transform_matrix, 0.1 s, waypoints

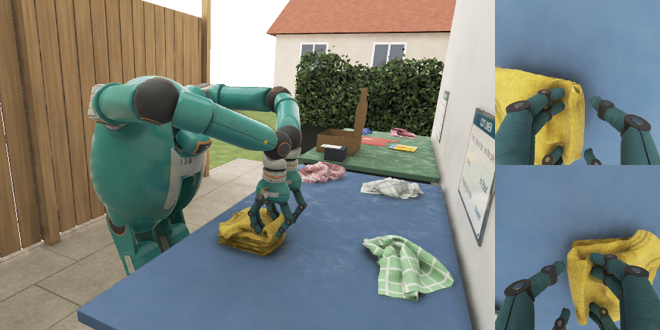R 496 -141 894, -4 7 -100, -100 0 4, 37, tips 0 -27 145, 12 26 146, -12 26 147. L 496 -31 892, 2 2 -100, 100 0 2, 37, tips 0 27 145, 12 -27 146, -12 -27 146. Base. Camera 800 -910 1290, -43 87 -26, 89 45 4
right matrix: 0.002 -0.999 -0.043 0.496 -0.998 -0.005 0.070 -0.141 -0.070 0.042 -0.997 0.894; gripper: 0.037; thumb: 0.000 -0.027 0.145; index: 0.012 0.026 0.146; middle: -0.012 0.026 0.147
left matrix: -0.002 1.000 0.019 0.496 1.000 0.002 0.017 -0.031 0.017 0.019 -1.000 0.892; gripper: 0.037; thumb: 0.000 0.027 0.145; index: 0.012 -0.027 0.146; middle: -0.012 -0.027 0.146
base: 0.000 0.000 0.000

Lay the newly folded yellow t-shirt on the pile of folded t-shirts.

right matrix: -0.007 -0.999 -0.041 0.498 -0.997 0.004 0.071 -0.141 -0.071 0.042 -0.997 0.907; thumb: 0.000 -0.029 0.146; index: 0.012 0.027 0.146
left matrix: 0.002 1.000 0.019 0.498 1.000 -0.002 0.018 -0.032 0.018 0.019 -1.000 0.905; thumb: 0.000 0.028 0.145; middle: -0.012 -0.026 0.146
